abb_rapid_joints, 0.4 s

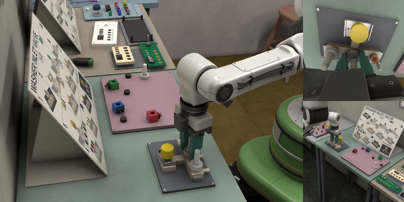R joints -54 47 69 66 -44 -88 1, 848 139 38, 0 0 -100, -10 -99 0, 31. Torso joints 554. Base. Camera 1449 757 744, -51 -66 -55, -80 60 2
MoveAbsJ [-53.7,47.3,69.3,66.1,-43.5,-87.9,0.7], vmax, fine, tool0;
g_MoveTo 30.6;
Set_torso [553.8];
Set_base [0.0,0.0,0.0];

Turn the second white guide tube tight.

MoveAbsJ [-53.7,47.6,69.7,65.8,-43.9,-87.7,2.6], vmax, fine, tool0;
g_MoveTo 45.6;
Set_base [0.2,0.0,0.0];
